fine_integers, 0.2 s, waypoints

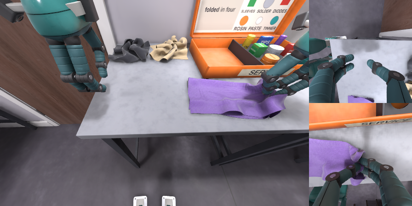R 361 -284 37, 1 0 -100, 0 -100 0, 0, tips 0 -7 144, 12 5 145, -12 6 145. L 364 121 68, 0 0 -100, 100 -1 0, 30, tips 0 24 145, 12 -23 147, -12 -23 147. Base. Head 0 52. Camera 183 0 213, 61 0 -79, 0 -100 0
36092,-28386,3658,-31374,69,-85,0,0,-726,14428,1151,534,14541,-1151,598,14488,36446,12117,6803,-22288,-22136,60,2992,0,2402,14527,1151,-2321,14666,-1152,-2280,14682,0,0,0,-10,9091

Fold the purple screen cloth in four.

36091,-31187,3258,-31381,74,-99,0,0,1059,13455,1152,-827,13907,-1152,-588,13945,36463,12111,6857,-22293,-22140,47,3002,0,2394,14531,1152,-2350,14663,-1151,-2333,14694,1,-6,0,-15,9087
